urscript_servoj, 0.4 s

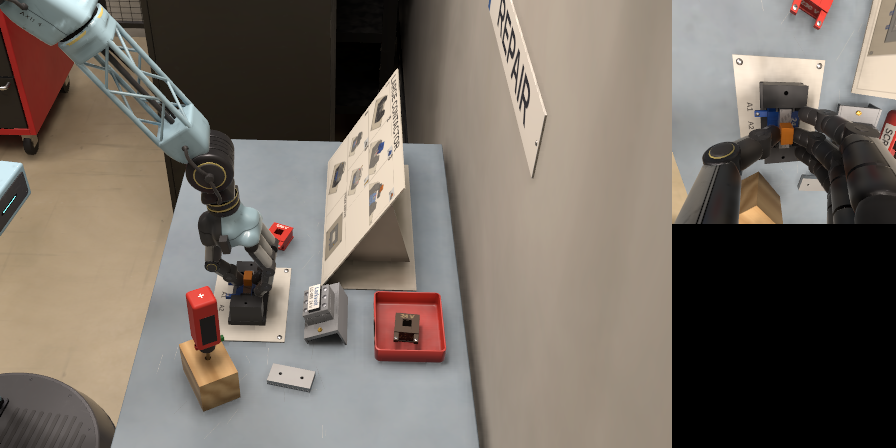R joints -6 28 5 118 -5 24 7, 660 101 77, 15 3 -99, 98 12 16, 11, tips 0 -16 175, 30 27 178, 0 18 176, -30 27 178. Torso joints 514. Base. Camera 998 -977 1186, -11 75 -66, 99 16 1
servoj([-0.0973, 0.4974, 0.0831, 2.0635, -0.0950, 0.4272, 0.1254])
rq_move(237)
set_thumb([0.000, -0.016, 0.175])
set_index([0.030, 0.027, 0.178])
set_middle([0.000, 0.018, 0.176])
set_ring([-0.030, 0.027, 0.178])
set_torso([0.514])
set_base([0.000, 0.000, 0.0000])

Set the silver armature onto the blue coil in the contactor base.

servoj([-0.0974, 0.4989, 0.0822, 2.0642, -0.0957, 0.4240, 0.1253])
rq_move(233)
set_thumb([0.000, -0.024, 0.174])
set_middle([0.000, 0.024, 0.175])
set_ring([-0.030, 0.027, 0.179])
set_base([0.000, 0.000, 0.0002])
